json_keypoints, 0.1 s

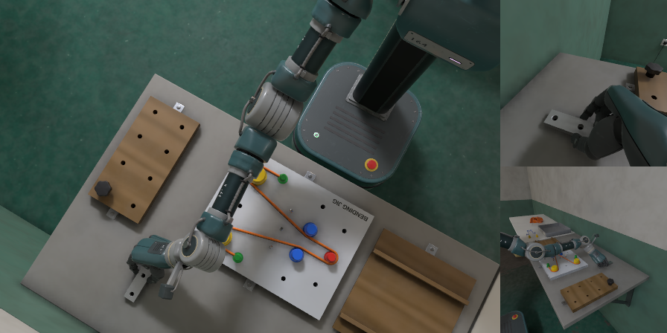R 777 -295 14, 54 0 -84, 0 -100 0, 11, tips 16 29 124, 15 66 125, 7 44 66, -10 40 59, -21 39 53. Base. Camera 622 -97 1184, -16 -9 -98, -50 87 0
{"arm": {"points": [712.6, -294.9, 115.1, 777.4, -279.7, 14.0, 777.4, -310.9, 14.2], "thumb": [16.2, 28.7, 124.0], "index": [14.9, 65.9, 124.8], "middle": [6.8, 43.8, 66.1], "ring": [-9.8, 40.3, 58.7], "little": [-21.2, 39.4, 53.3]}, "base": [0.0, 0.0, 0.000]}

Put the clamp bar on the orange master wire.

{"arm": {"points": [712.6, -295.3, 114.5, 777.3, -285.8, 13.3, 777.3, -305.8, 13.4], "thumb": [16.8, 47.0, 118.2], "index": [18.0, 48.5, 119.1], "middle": [6.8, 43.8, 64.1], "ring": [-9.9, 41.0, 57.1], "little": [-21.0, 40.3, 52.0]}, "base": [0.0, -0.1, 0.000]}
